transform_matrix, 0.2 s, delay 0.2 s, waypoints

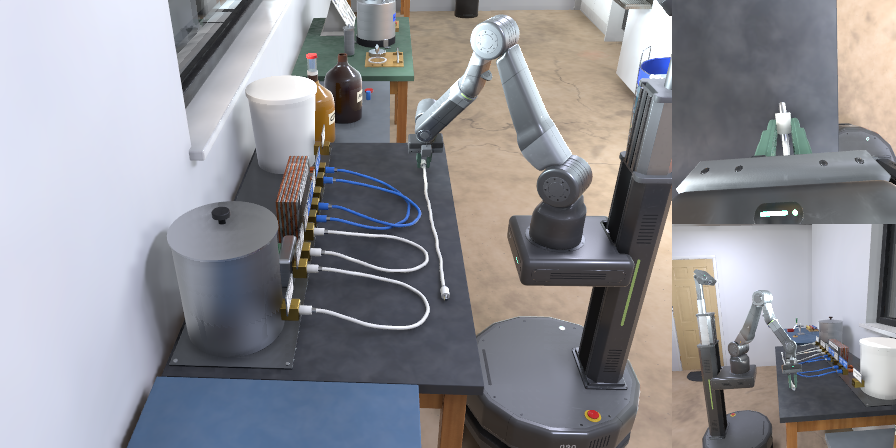R 420 -382 29, 1 -34 -94, -100 -4 0, 19. Base. Camera 562 1604 1020, 7 -85 -53, -100 -6 -3
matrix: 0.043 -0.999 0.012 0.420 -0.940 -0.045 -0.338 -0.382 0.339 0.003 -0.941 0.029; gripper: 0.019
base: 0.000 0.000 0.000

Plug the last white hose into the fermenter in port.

matrix: 0.268 -0.959 0.093 0.440 -0.902 -0.284 -0.324 -0.391 0.337 0.003 -0.941 0.079; gripper: 0.000
